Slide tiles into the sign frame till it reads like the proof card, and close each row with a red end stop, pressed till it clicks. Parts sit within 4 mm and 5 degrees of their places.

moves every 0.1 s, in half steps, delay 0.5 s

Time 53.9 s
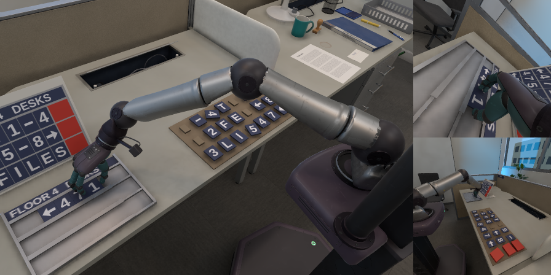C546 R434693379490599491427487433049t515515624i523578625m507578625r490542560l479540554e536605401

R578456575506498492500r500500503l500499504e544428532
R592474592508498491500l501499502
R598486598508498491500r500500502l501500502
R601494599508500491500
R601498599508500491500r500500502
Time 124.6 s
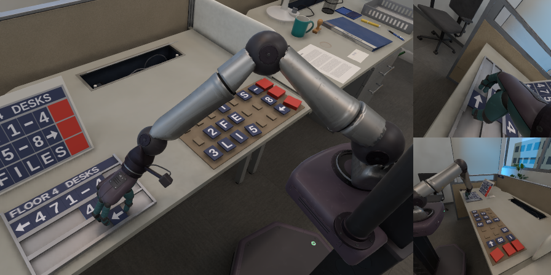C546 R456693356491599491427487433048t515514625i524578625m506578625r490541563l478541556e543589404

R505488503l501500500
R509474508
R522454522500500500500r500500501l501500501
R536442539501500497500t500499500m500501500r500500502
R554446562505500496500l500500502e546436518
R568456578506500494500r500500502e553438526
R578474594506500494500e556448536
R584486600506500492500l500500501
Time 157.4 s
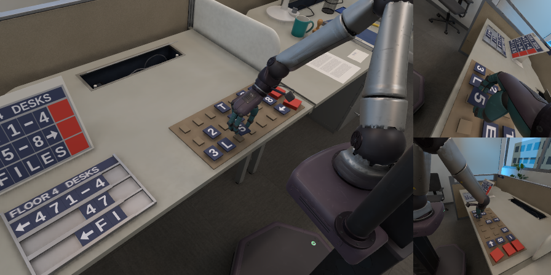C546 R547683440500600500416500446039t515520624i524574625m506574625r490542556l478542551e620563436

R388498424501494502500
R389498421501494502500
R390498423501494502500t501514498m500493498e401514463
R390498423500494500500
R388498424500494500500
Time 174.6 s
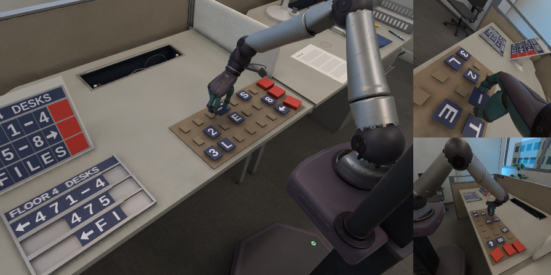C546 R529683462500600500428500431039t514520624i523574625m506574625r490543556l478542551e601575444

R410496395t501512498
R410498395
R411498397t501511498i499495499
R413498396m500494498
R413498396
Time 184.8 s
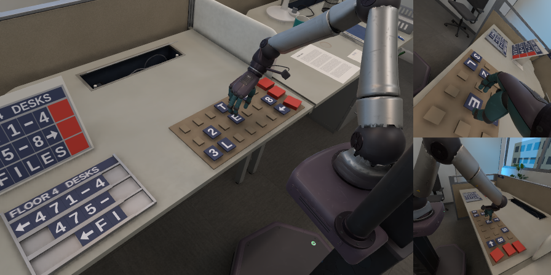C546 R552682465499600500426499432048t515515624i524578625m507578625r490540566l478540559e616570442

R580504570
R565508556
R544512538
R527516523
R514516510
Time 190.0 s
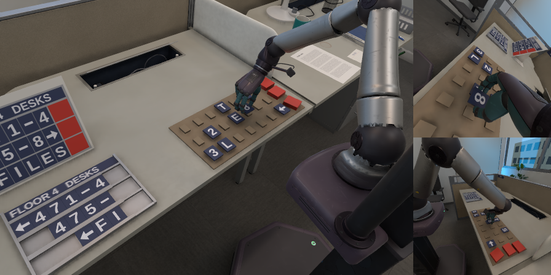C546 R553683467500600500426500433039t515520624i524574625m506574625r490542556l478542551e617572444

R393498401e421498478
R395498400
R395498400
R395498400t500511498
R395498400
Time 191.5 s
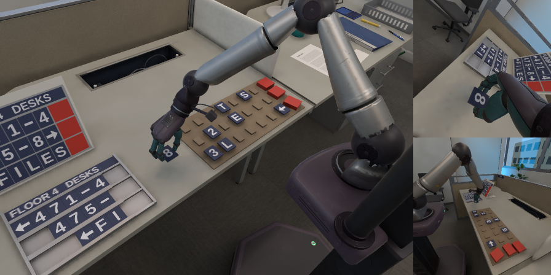C546 R485683405501600500426500432040t514519624i524574626m506574626r490543556l478542551e569573426

R458522457
R474528473
R487528485
R496522493
R499512498501500502500
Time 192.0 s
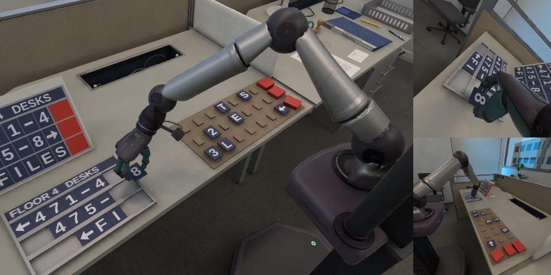C546 R464684385501600499426500432040t514519624i524574626m506574626r490543556l478542551e552579412

hold
hold
hold
hold
Rt502512498m500494498
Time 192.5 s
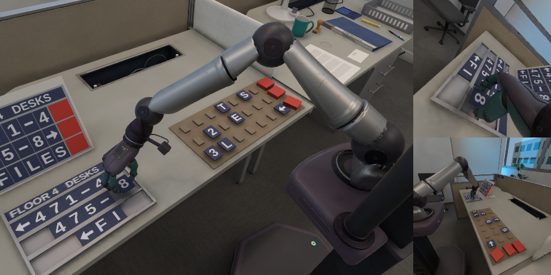C546 R457689379501600500426500432040t514519624i524574626m506574626r490543556l478542551e546586408

R504496501
hold
Rt501512498
Rt500513498
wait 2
R506510498
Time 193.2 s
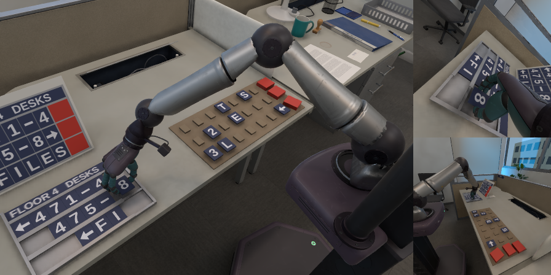C546 R457690379500600500426500432040t515519624i524574626m506574625r490543556l478542551e546586408

R508520497500498500500
R508524497
R504520499
R503512501
R501504502
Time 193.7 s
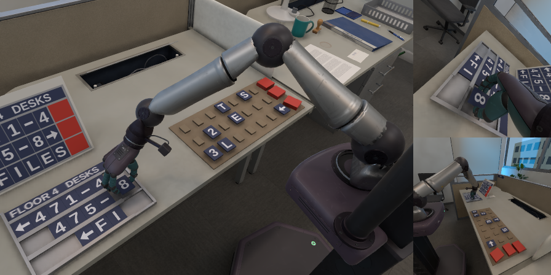C546 R457690379500600500426500432039t515519624i524574626m506574625r490543556l478542551e547586408

R499500504
hold
hold
hold
hold
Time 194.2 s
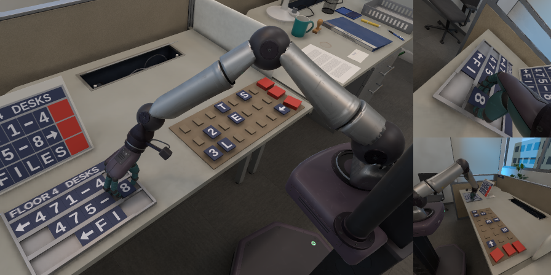C546 R458694379500600500427500432039t515519624i524574626m506574625r490543556l478542551e546588409

Rt500506499i500497499m500497499
R502498499t500499500i500499500m500499500
Rt500498500i500502500m500502500
R501496497t500496500i500504500m500504500
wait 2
Rt500498500
Rt500498500
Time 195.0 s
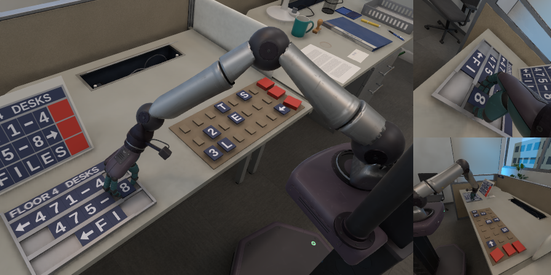C546 R458694380500600500427500432041t516518624i524574625m507574625r490543556l478542551e545589409

Rt500497500
hold
R499498496497500503500
R492496490492502509500t500497500
R483496480488502515500
R470494468486502515500t500501500r500499502l500499501
R459494459487500513500
R453496453492500509500
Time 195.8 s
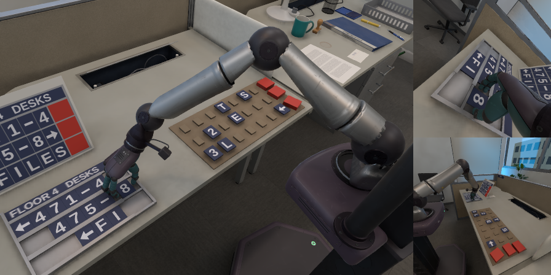C546 R457694379500600500427500432048t515516624i524578625m507578625r490543556l478542551e545589409

R455498454r500500501l500500501
R465498463r500500501l501500501
R477500476t500502500
R489500487
hold
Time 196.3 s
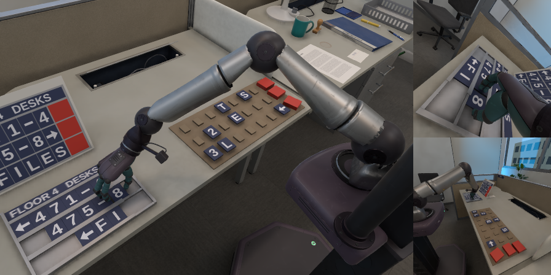C546 R451693374492599492427488433049t515514624i524578625m507578625r490542558l478541552e545593413

hold
Rt500502500
hold
R502498499
R505488503
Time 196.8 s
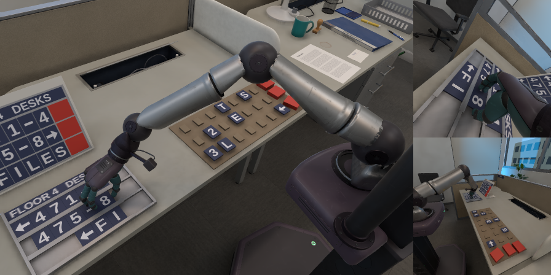C546 R445693368490599491427487433049t515514624i524578625m507578625r490542559l479541553e541597407

R511474507500502500500t500502500
R527454518500512500500t500501500e521446499
R544442532502524499500r500500502l500498502e540416501
R569444549503538497500t500499500l500499504
R589456563503550495500
R603474573502558493500r500500502l500500503
R611486579502564493500
R613494580504566492500r500500502l500500502
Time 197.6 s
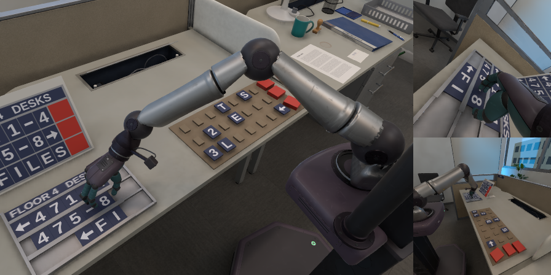C546 R446690369490599491426487434047t515516624i524578625m507578625r490542559l479541553e542594407

R614498582504568492500r500500502
R614498582502568493500
R615500584501568491500r500500502
R614498582499566492500r500499501l501499501
R614498582499566492500r500499501e540454461
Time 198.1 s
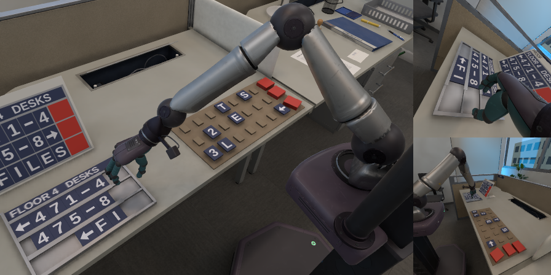C546 R464682382491600496407490464048t515515624i524578625m507578625r490542562l478540557e556573409

R612498583499566492500r500499501e537462466
R615500584499568492500e533466468
R614500582498568494500r500499501e531472473
R614500582499566498500
R614500582499566498500
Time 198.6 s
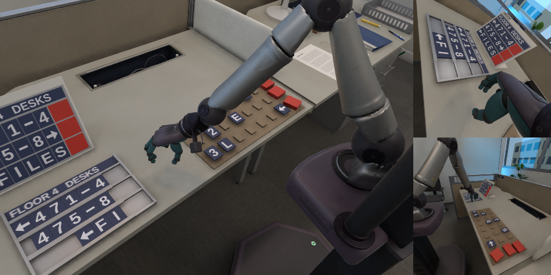C546 R487682399496600500401496513048t515515624i524578625m507578625r490542565l478540559e568559405

R614500582501566497500
R612500583501568497500
R612500583502568499500
R614500582500568500500
R614500582500566500500
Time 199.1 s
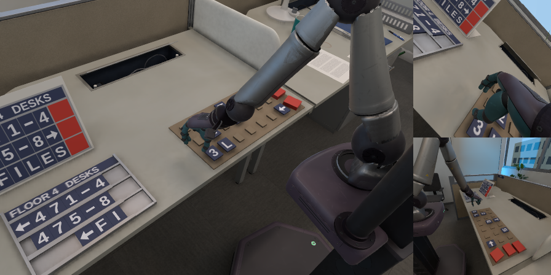C546 R511681417499600499419500558048t515515624i524578625m507578625r490540566l479539560e577552400

R615500584500566500500
R614500582500566500500
R614500582499568498500
R614498582501568497500
R614498582501568497500
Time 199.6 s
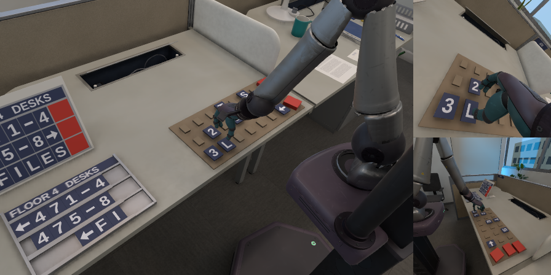C546 R535682435500600500456500590048t515515624i524578625m507578625r490540566l479539560e582549399

R614500582502566499500
R614500582500566500500
R614500582500566500500
R611500579500564500500
R604500573500560500500
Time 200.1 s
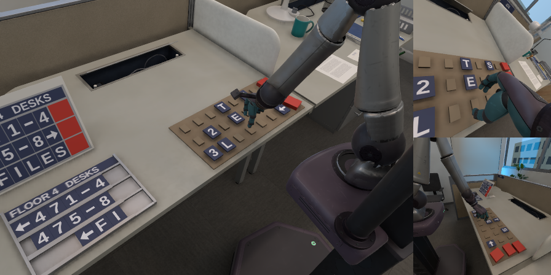C546 R559682453500600499504501600048t515515624i524578625m507578625r490540566l479539560e585548402

R591504562499552498500
R572506550499542498500
R549512534501528497500
R530516521502518499500
R516518509
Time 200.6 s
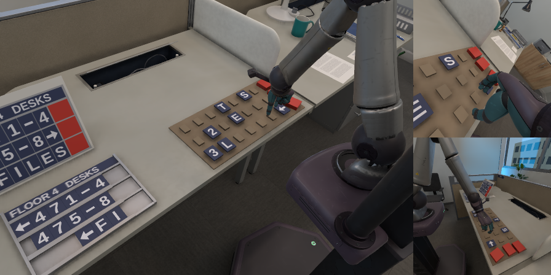C546 R582682470499600500550501586048t515515624i524578625m507578625r490540566l479539560e589551411

R508516506
R504512501500502500500
R502506499
hold
hold
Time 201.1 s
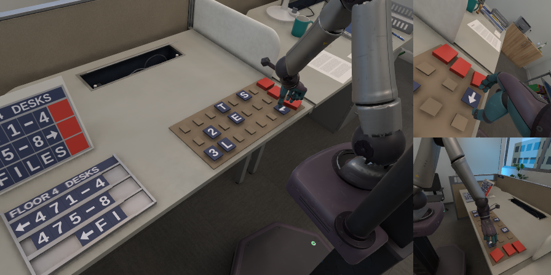C546 R597684481500600500573500568048t515515624i524578625m507578625r490540566l479539560e591555419

hold
hold
hold
R501500497
hold
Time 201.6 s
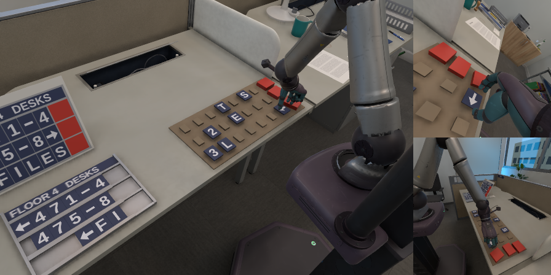C546 R597686481500600500575500567048t515515624i524578625m507578625r490540566l479539560e590556421

hold
hold
R500512500
R501524502500498500500
R501532502
R502530499
R501522497
R501514497
R502506499
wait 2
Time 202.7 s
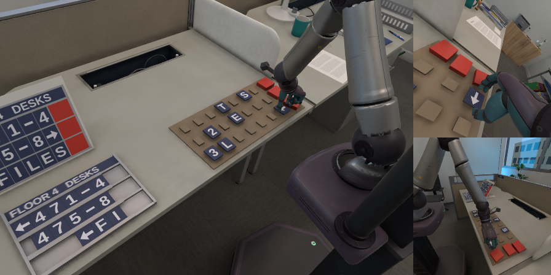C546 R597690482500600500574500567048t515515624i524578625m507578625r490540566l479539560e588559423

Rt500505500i500495500m500495500
hold
R502502499i500495500
Rt500506499
R502500499t501520496i499492499m499492498r500500498l500501498
Rt503532491i498486497m499486496r500500497l501500497
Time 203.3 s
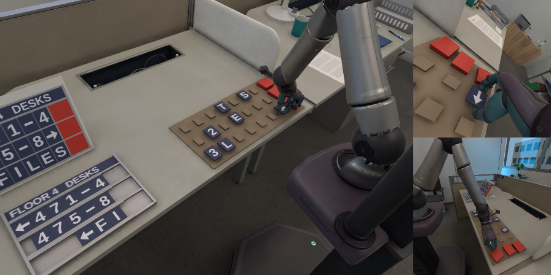C546 R597693482500600500574500567048t515515624i524578625m506578625r490540566l479539560e586561425

Rt503529491m499486495
Rt502527493i499485497r500500497l501500497
R502492499t501522494i499487497m500487496r500500497
R502482499t501519496i499489498m500490497l500500498
R491468492500494500500t501515497i499491498m500492498r500500497l500500498
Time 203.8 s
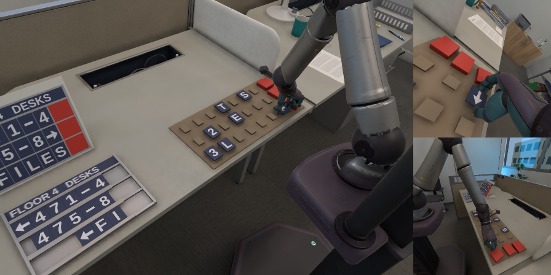C546 R597693482500600500574500567039t515520624i524574626m506574625r490540565l479539559e586561425

R474458479500482500500t500512498i500493499m500494499l500500498
R449454462500468500500t500510498i500494499m500495499r500501497l500501498
R427462446500452500500t500510498i500495499l500501498
R410474433500442500500t501509499
R397486425501434502500t501512498i499494499r499501499l500501499
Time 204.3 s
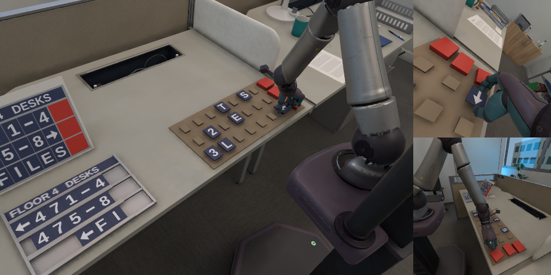C546 R597691482500600500574500567039t515520624i523574625m506574625r490540561l479539555e587560425

R391494420501430502500t501515498i499493499m500493498l500501499
R390498419500428500500t501516497i499492499m500492498
R390498419498428501500r500501499l500501499
R390498419498428501500t501515497
R391498420499430503500t501514497i499493498m500493498r500501499
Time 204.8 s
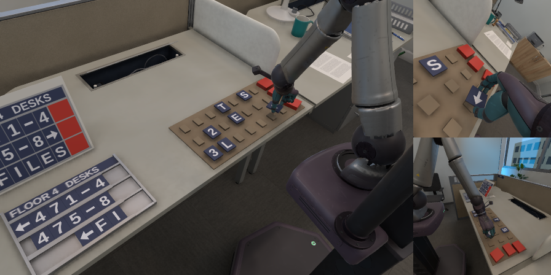C546 R584684472500600500551500586040t515519624i524574625m506574625r490541558l479540552e588553414

R391498420501428502500t501513498i499494499m500494499r500501499
R390500419501428502500t501512498
R390498419500428500500t501513498
R390498419498428501500m500493498
R391498420499430503500t501512498m500494498
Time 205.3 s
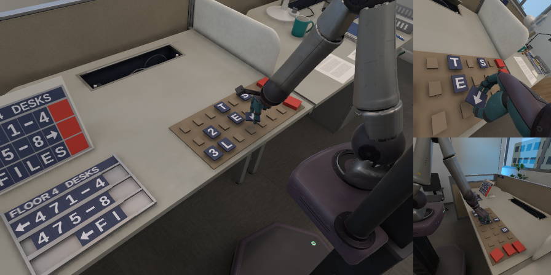C546 R560683455501600500501500600039t515519624i524573626m506573625r490542556l478542551e585550405

R391498420499430503500i500494499
R392498422499430503500t501511498
R391496420501428502500
R391498420501428502500
R389496421501428502500t501512498
